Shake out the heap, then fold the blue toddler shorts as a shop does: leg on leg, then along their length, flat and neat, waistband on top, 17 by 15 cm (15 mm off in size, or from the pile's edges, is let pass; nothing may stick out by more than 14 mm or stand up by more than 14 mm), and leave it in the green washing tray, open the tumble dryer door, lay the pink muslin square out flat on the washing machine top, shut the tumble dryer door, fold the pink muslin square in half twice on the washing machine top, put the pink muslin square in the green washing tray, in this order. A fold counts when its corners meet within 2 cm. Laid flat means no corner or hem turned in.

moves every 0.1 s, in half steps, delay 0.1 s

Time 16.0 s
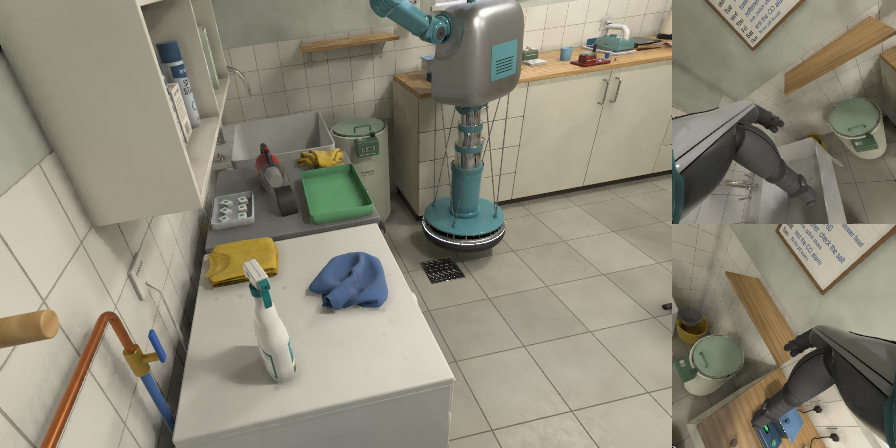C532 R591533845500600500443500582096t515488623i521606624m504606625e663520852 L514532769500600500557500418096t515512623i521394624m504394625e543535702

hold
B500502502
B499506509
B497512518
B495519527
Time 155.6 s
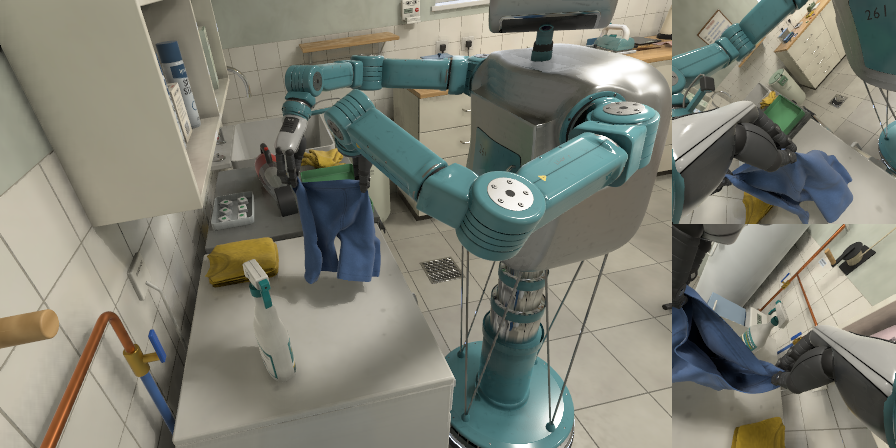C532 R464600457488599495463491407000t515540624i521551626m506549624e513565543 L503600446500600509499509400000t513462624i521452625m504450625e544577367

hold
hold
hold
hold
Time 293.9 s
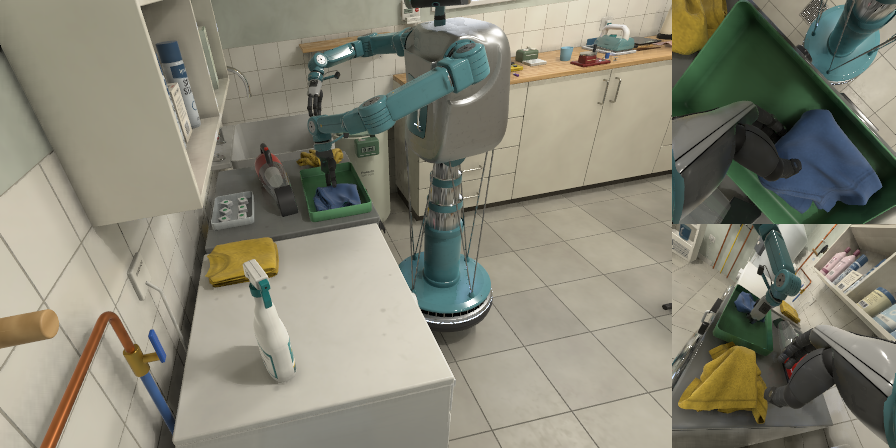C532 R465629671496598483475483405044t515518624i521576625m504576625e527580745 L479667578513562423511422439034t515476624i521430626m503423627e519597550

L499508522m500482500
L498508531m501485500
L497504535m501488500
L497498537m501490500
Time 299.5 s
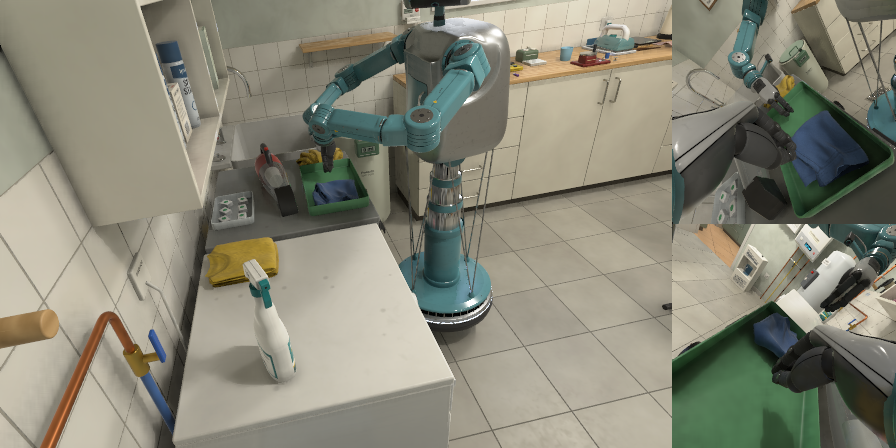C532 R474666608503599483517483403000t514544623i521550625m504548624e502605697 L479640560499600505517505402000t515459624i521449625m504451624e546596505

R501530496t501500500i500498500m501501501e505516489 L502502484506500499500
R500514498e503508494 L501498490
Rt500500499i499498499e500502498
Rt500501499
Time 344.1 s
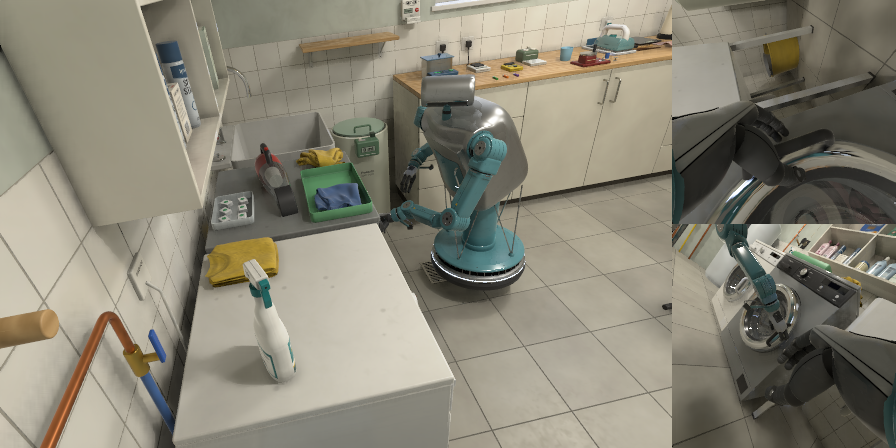C532 R568767742473588462449453428040t515520625i521574626m504574625e643691772 L513778664426553458549500413055t515488625i521418626m504418625e597732604

Li500505500m500505500
Lt500496500i500505500m500505500
Lt500496500i500506500m500505500
Lt500496500i500506500m500505500
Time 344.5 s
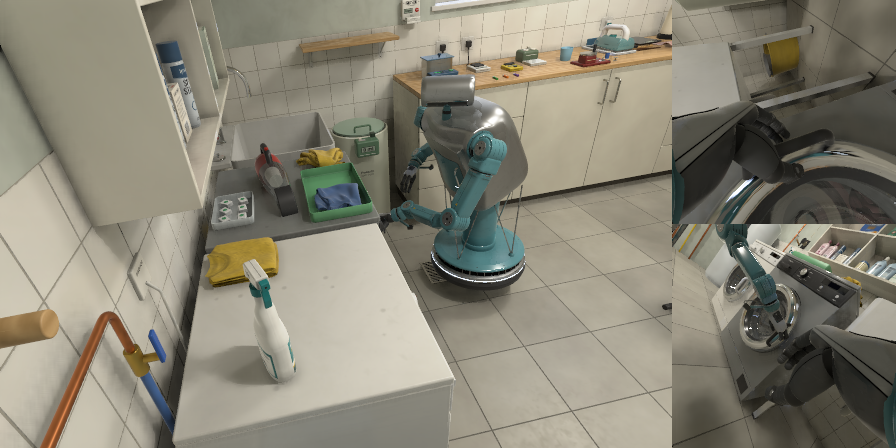C532 R568767742473588462449453428040t515520625i521574626m504574625e643691772 L513778664426553458549500413042t515482625i521425626m504425625e597732604

Lt500496500i500507500m500505500
Lt500496500i500507500m500505500
Lt500496500i500507500m500505500
Lt500495500i500507500m500505500
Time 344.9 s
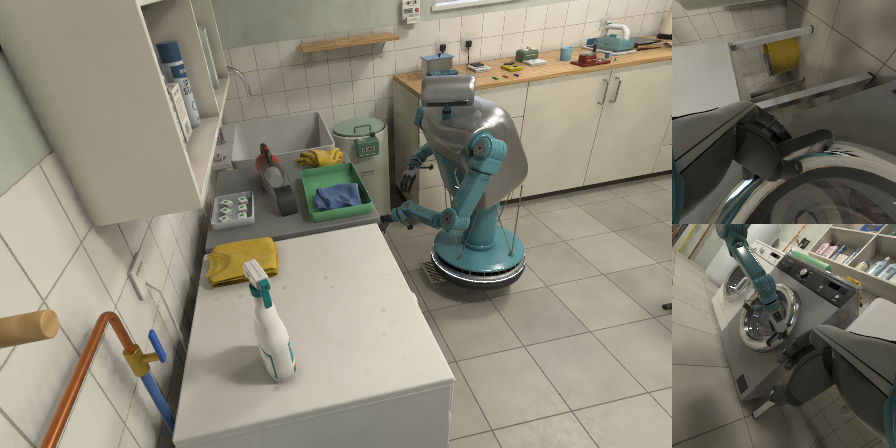C532 R568767742473588462449453428040t515520625i521574626m504574625e643691772 L513778664426553458549500413030t515477625i521433626m504431625e597732604

Lt500495500i500507500m500505500
Lt500495500i500507500m500505500
Lt500495500i500507500m500505500
Lt500495500i500507500m500505500
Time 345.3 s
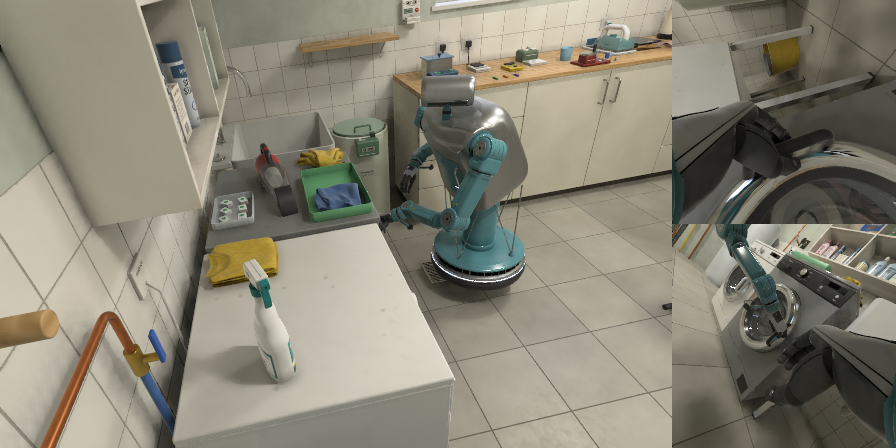C532 R568767742473588462449453428040t515520625i521574626m504574625e643691772 L513778664426553458549500413017t515472625i521441626m504437625e597732604

Lt500495500i500507500m500505500
Lt500494500i500502499m500505500
Lt500494500m500506500
Lt500499500m500506500
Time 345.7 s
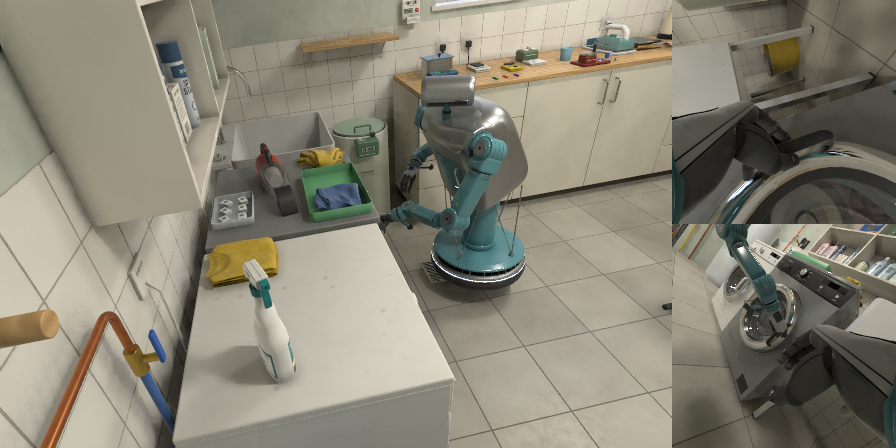C532 R568767742473588462449453428040t515520625i521574626m504574625e643691772 L512778664426553458550500413008t515466625i521444626m504443626e597732604

Lm500506499
Lt500492498i500506498m500501499
Lt502480493i499514495m500504497
Lt503470487i498521491m501506496
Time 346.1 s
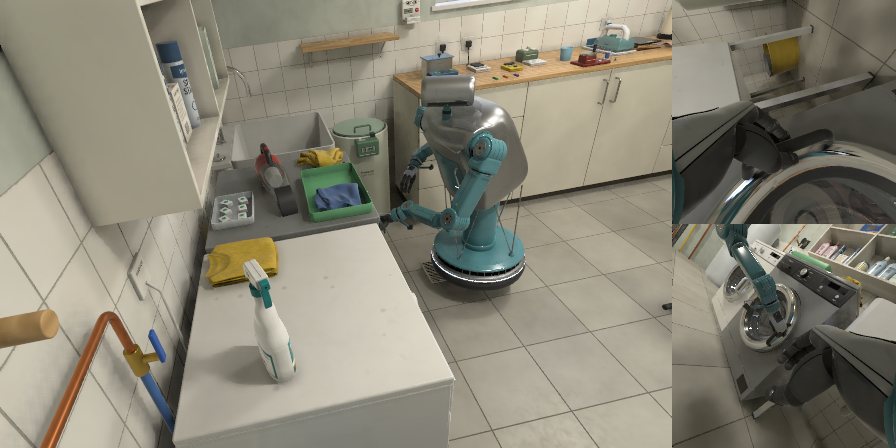C532 R568767742473588462449453428040t515520625i521574626m504574625e643691772 L512778664426553458550500413002t515464624i521445626m504448624e597732604

Lt504469485i498522490m501508496
Li497522489
Lt504474488m500503498
Lt504475488
hold
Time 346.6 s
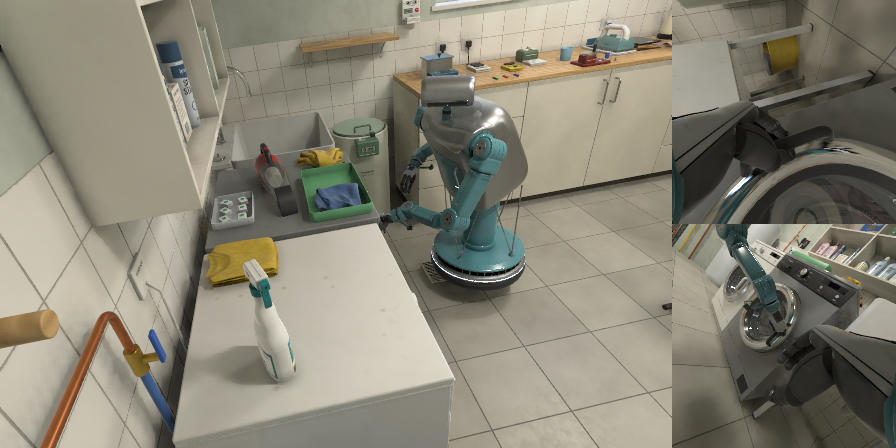C532 R568767742473588462449453428040t515520625i521574626m504574625e643691772 L512779663426553458550500413000t515459623i522447625m505453621e597732604

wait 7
L509498509t504474487i497519491
L511498509500502498500
L517498510500504498500
L523498509
L530498510500506500500
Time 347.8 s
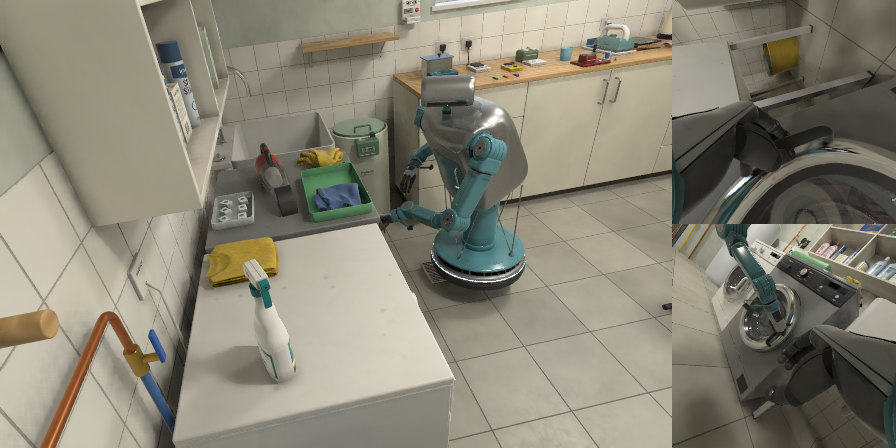C532 R568767742473588462449453428040t515520625i521574626m504574625e643691772 L513779663426553458549499413000t515458622i522447625m505453622e598732602

L532498510500506500500
L531498508500508500500
L531498508
L529498508500506500500
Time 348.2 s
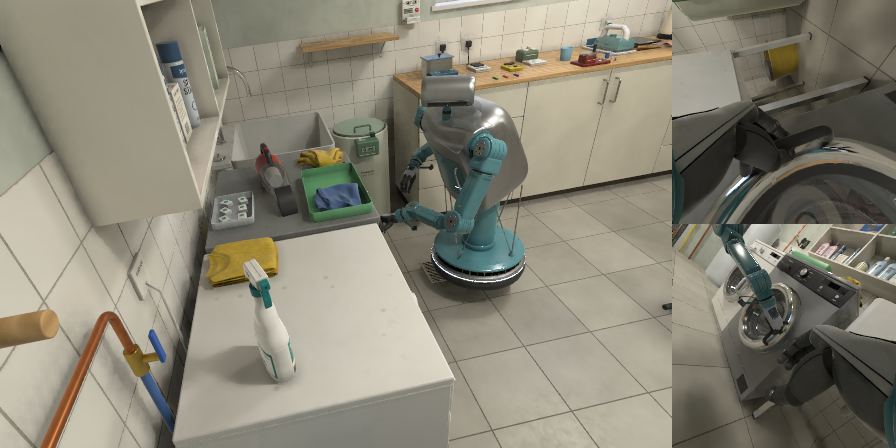C532 R568767742473588462449453428040t515520625i521574626m504574625e643691772 L519779663424553461545500411000t515458622i522448625m505453622e601733599

L529498508500506500500
L529498508500508500500
L531498508
L531498506500506500500
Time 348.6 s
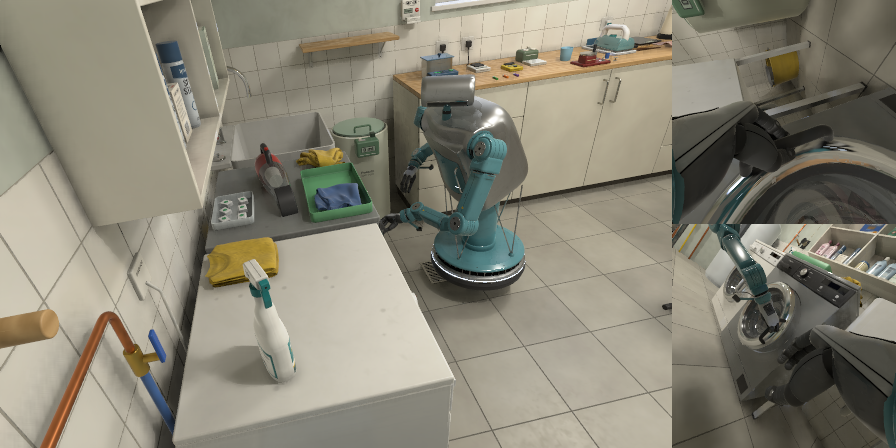C532 R568767742473588462449453428040t515520625i521574626m504574625e643691772 L524779662423553464542499409000t515458622i522448625m505453622e604733596

L531498506500508500500
L531498506
L531498506500506498500
L529498506500506498500
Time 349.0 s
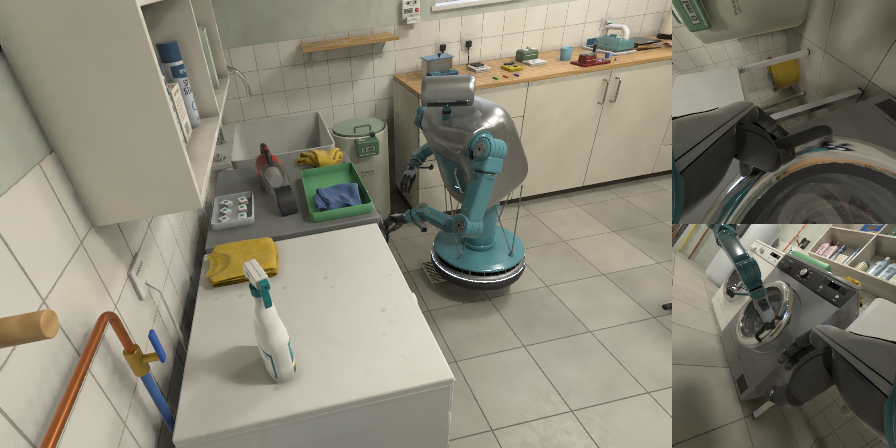C532 R568767742473588462449453428040t515520625i521574626m504574625e643691772 L530779662422552467538499408000t515458622i522448625m505453622e608733592

L525498507500506500500
L521498507
L519498507502504500500
hold
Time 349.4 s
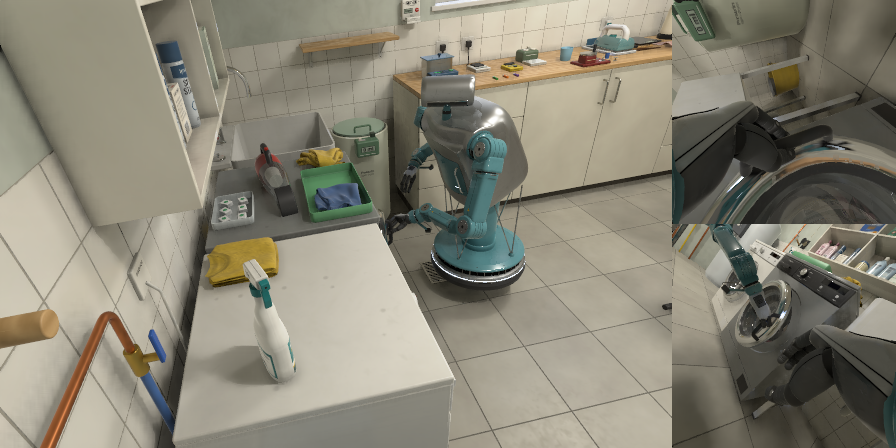C532 R568767742473588462449453428040t515520625i521574626m504574625e643691772 L534779661421552469536499407000t515458622i522448625m505453622e610733590

L509498509
hold
hold
hold
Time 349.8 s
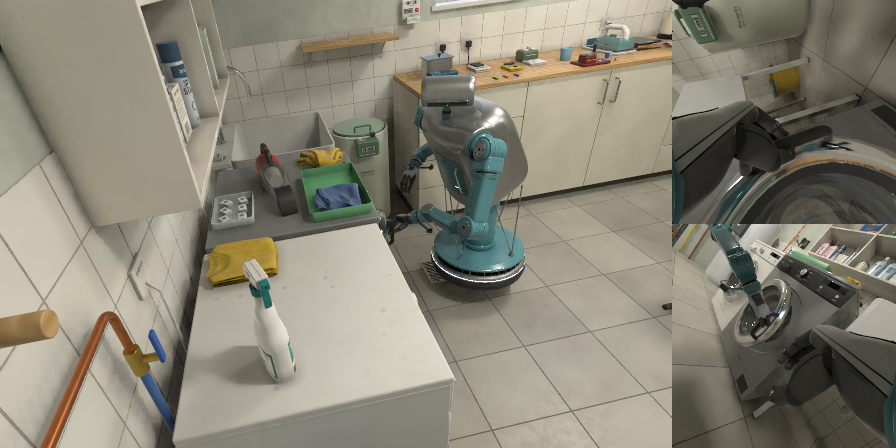C532 R568767742473588462449453428040t515520625i521574626m504574625e643691772 L535779661420553470535500406000t515458622i522448625m505453622e611733589

L509498509500502500500
L517498506500504500500
L531498504500506500500
L542498500500510500500
L554498497500512500500
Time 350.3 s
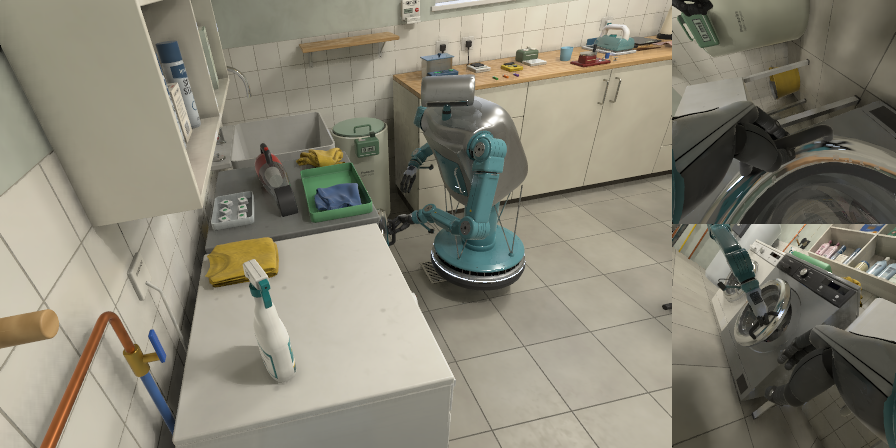C532 R568767742473588462449453428040t515520625i521574626m504574625e643691772 L539779661419552473532500405000t515458622i522448625m505453622e613732586

L561498492500514500500
L567498489500516500500
L567498487500516500500
L566498483500516498500
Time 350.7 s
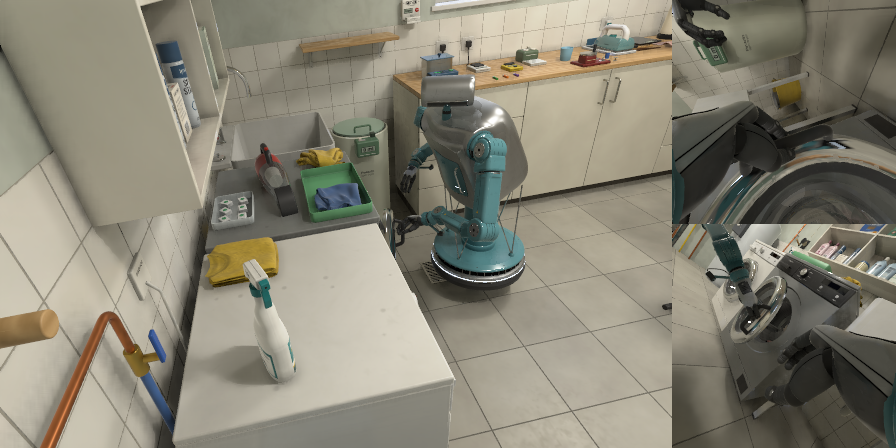C532 R568767742473588462449453428040t515520625i521574626m504574625e643691772 L550779657417552481522500402000t515458622i522448625m505453622e621730578

L566498481500516498500
L566498479500514500500
L566498477500514500500
L563498475502514500500
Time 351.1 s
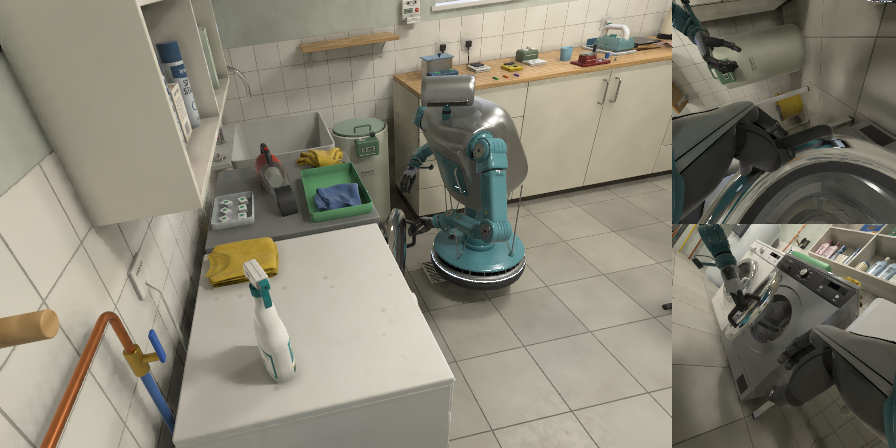C532 R568767742473588462449453428040t515520625i521574626m504574625e643691772 L563779653416552490512499401000t515458622i522448625m505453622e629725569

L563500473500514500500
L561498472500512500500
L560498470500512500500
L560498466500512500500
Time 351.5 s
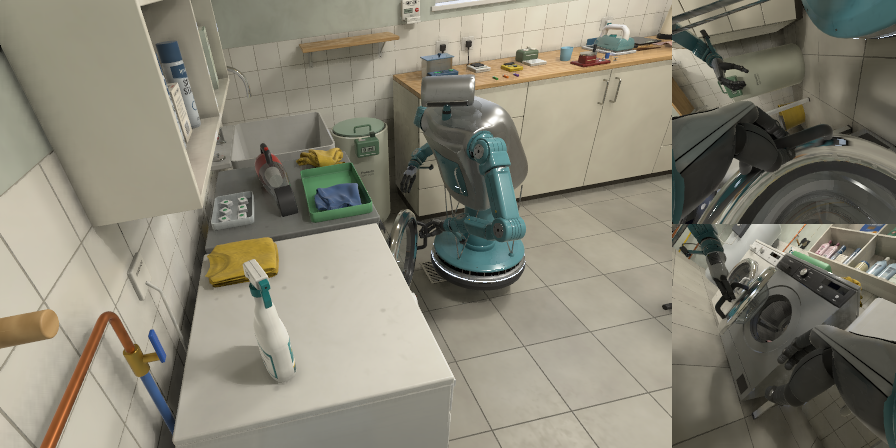C532 R568767742473588462449453428040t515520625i521574626m504574625e643691772 L575778646415552498503500400000t515458622i522448625m505453621e638717562

L560500464500512500500
L557500462500512500500
L555500462500512498500t503475488
L555500460500510498500
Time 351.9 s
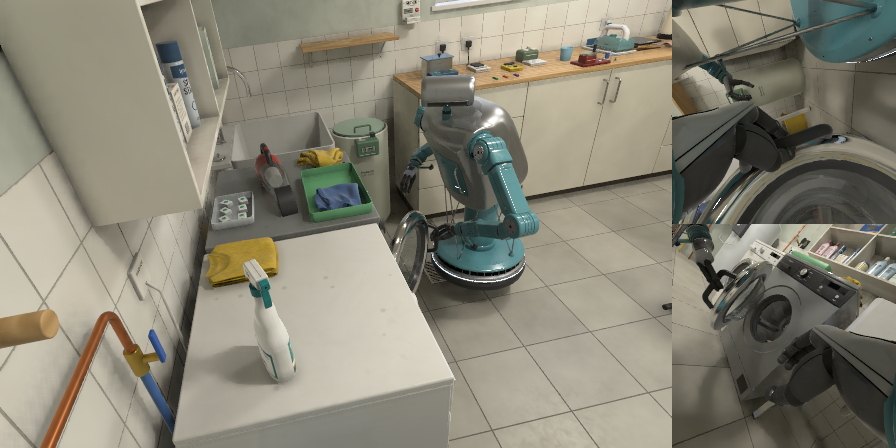C532 R568767742473588462449453428040t515520625i521574626m504574625e643691772 L586778638415552505494500400000t516457622i522448625m505453622e644709555

L553500457500508500500
L552500455500508500500
L550500453i498519491
L546500455498506500500
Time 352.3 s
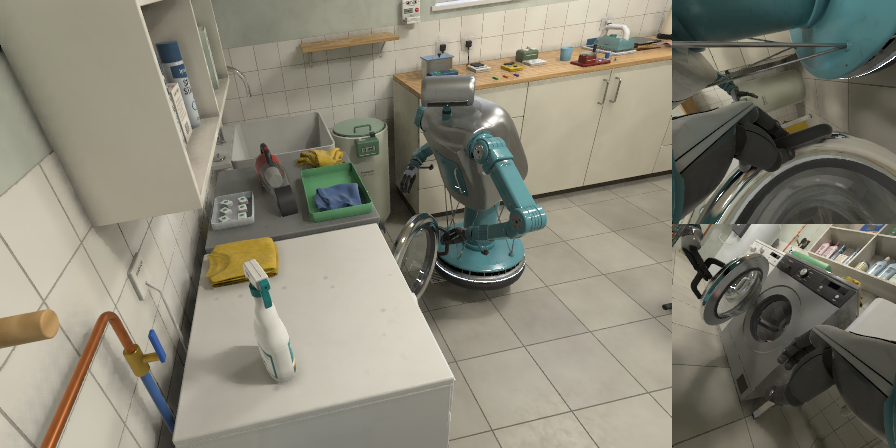C532 R568767742473588462449453428040t515520625i521574626m504574625e643691772 L596778629416552510488500401000t515457622i522448625m505453622e645700549

L541498458
L534498467500504500500i499519490
L525498476
L516498486500502498500
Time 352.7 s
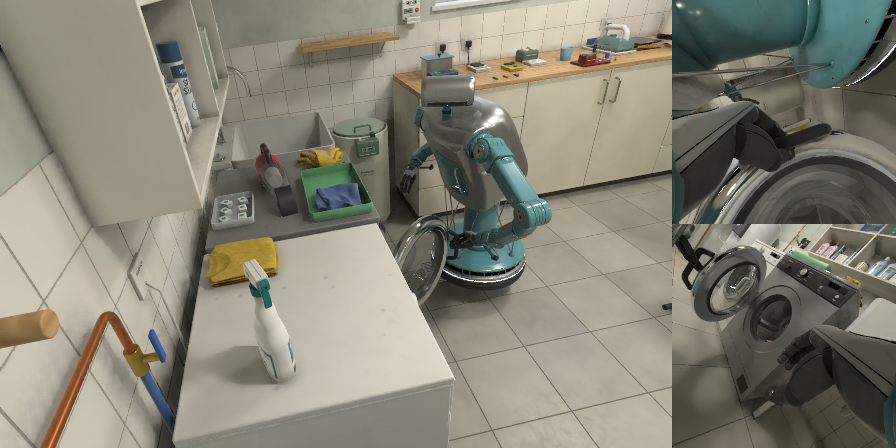C532 R568767742473588462449453428040t515520625i521574626m504574625e643691772 L603778621416552513485500401000t515457622i521449624m505452622e646694547

L511500494i498518491
hold
hold
L508500497
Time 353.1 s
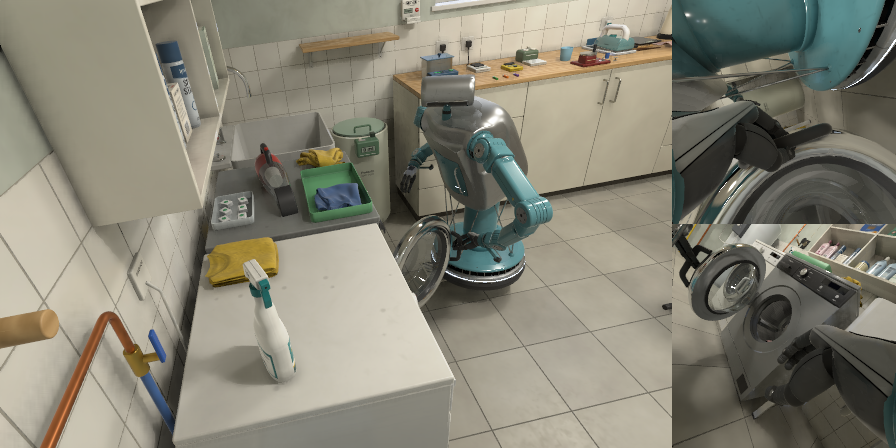C532 R568767742473588462449453428040t515520625i521574626m504574625e643691772 L604778619416553514484500401000t515457622i522449624m505452622e646693546

L513500490
L521500479500502500500
L526500468
L533500457498502500500
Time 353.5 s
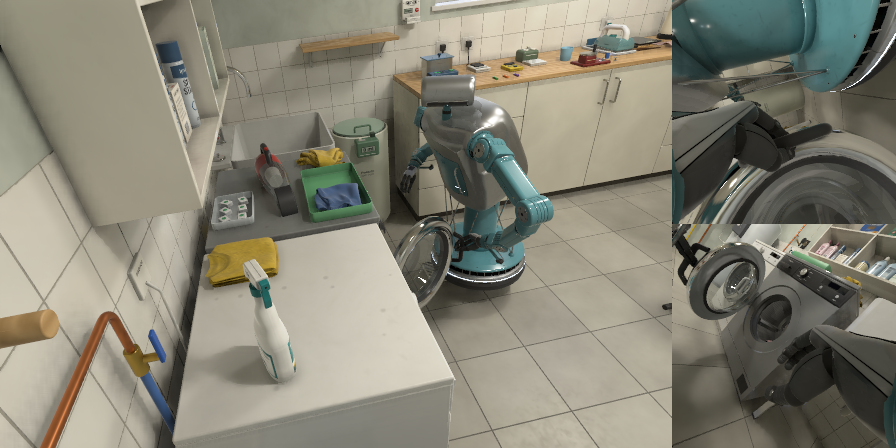C532 R568767742473588462449453428040t515520625i521574626m504574625e643691772 L606778615416552515483501401000t515457622i522449624m505452622e646691545

L535500449
L537500443
L536500441500498500500
L534500441
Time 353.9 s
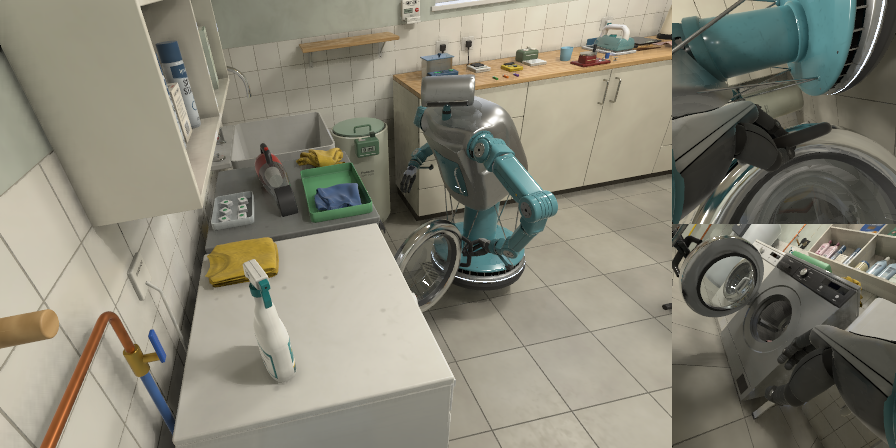C532 R568767742473588462449453428040t515520625i521574626m504574625e643691772 L613778604416552515483500401000t515456622i522449624m505452622e648685544

L532500441498496500500
L530500439
L530500437
L528500436500498500500
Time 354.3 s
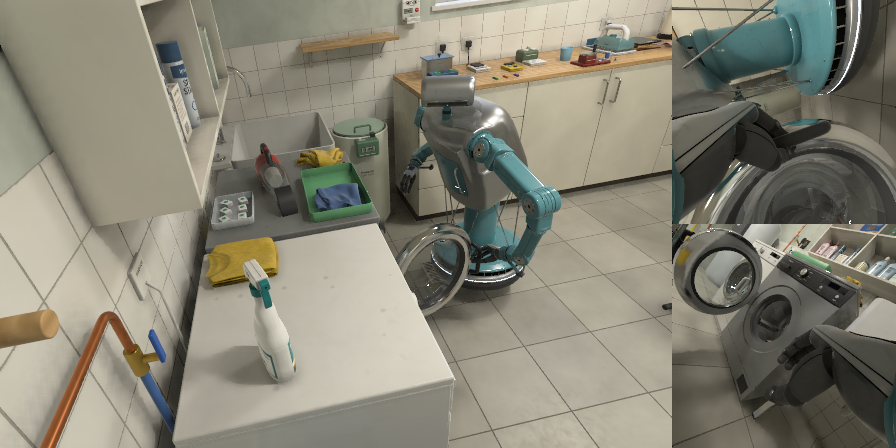C532 R568767742473588462449453428040t515520625i521574626m504574625e643691772 L618779591416552513485500401000t515456622i522449624m505452622e650682543

L526500436500496500500
L524500436
L521500435
L519500435498496498500
